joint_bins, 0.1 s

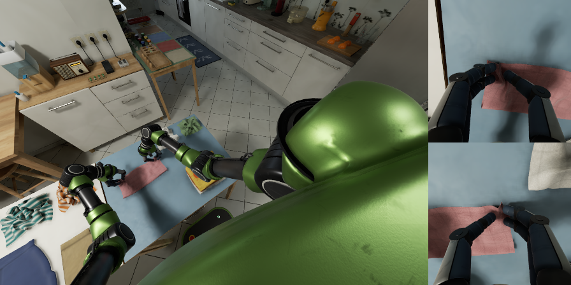R joints -20 31 60 38 -80 104, 617 40 843, 0 -1 -100, 4 -100 1, 12, tips 0 -15 146, 12 14 147, -12 13 146. L joints 12 22 75 40 -97 93, 603 257 844, 0 0 -100, 16 -99 0, 13, tips 0 16 145, 12 -14 146, -12 -14 146. Torso joints 658. Base. Camera 92 -38 1649, 43 -31 -85, -58 -82 0

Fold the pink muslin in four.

129 127 129 128 127 127 37 128 128 128 128 128 128 128 128 128 129 128 127 128 127 127 40 128 129 128 128 128 128 128 128 128 128 128 128 128
